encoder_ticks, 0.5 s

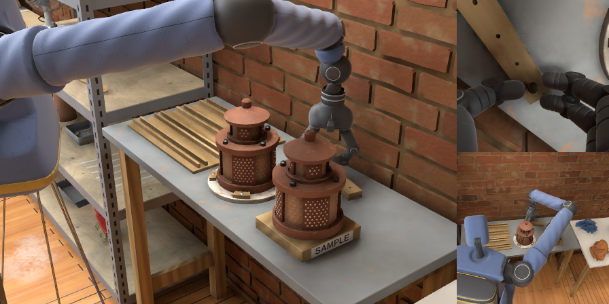R joints 108 26 -120 87 -69 20 -6, 859 -165 35, -4 2 -100, -91 41 5, 18, tips 0 -21 159, 15 19 160, -15 20 160. Torso joints 605. Base. Camera 331 -1576 826, 16 88 -45, 98 -20 -3
3275,2344,678,3034,1264,2270,1974,18,0,-21,159,15,19,160,-15,20,160,605,0,0,2048

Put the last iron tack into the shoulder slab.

3266,2345,677,3034,1270,2262,1975,18,0,-21,159,15,19,160,-15,20,160,605,0,0,2048
